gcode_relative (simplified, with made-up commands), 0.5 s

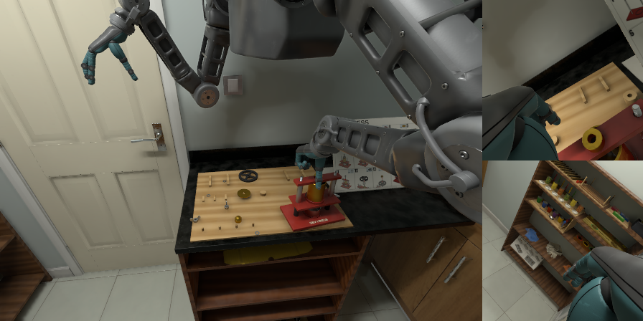R 412 -206 1342, 0 0 -100, 100 0 0, 96, tips 15 -12 123, 21 106 124, 4 106 125, -13 107 122. L -108 101 1054, 1 -1 -100, 11 99 0, 69, tips 15 11 123, 16 -101 125, 6 -44 78, -10 -40 66. Base. Camera 295 580 1465, -29 -81 -51, -94 35 -2

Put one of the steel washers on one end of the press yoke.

T2 G91 G1 X17.3 Y0.9 Z0.9 A0.0 B0.0 C-9.7 S47.7
T2 M100 (thumb) -0.1 -16.5 -1.3
T2 M100 (index) -0.1 15.4 1.8
T2 M100 (middle) -0.2 0.8 -1.4
